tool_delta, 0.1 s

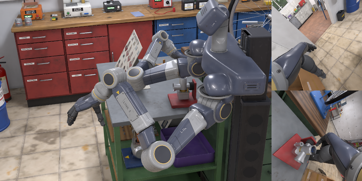R 228 735 1765, 6 94 -34, 98 0 17, 17, tips 15 25 124, 15 71 125, 7 43 72, -10 41 63, -22 40 57. L -210 657 1157, -5 100 8, 98 7 -21, 96, tips 15 12 123, 21 -106 124, 4 -106 125, -13 -107 122, -28 -104 102. Base. Camera 900, -2 42 91, 100 4 0

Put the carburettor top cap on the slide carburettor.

R496500490500500500508t500490500i500508501m500500502r500500502l500500502 L500500500500500500500 B500500500
